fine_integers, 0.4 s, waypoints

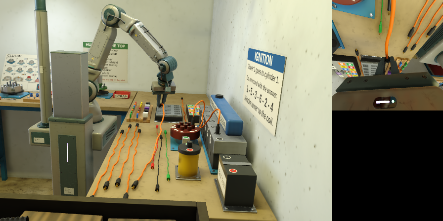R 69 -373 147, 38 15 -91, -37 93 0, 14. Base. Camera -1422 -523 512, 96 8 -26, 9 -99 4
6940,-37328,14706,-5179,26791,1086,1356,0,0,0

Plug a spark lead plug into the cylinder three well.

4359,-44250,20768,-9917,29100,386,49,3,0,-1
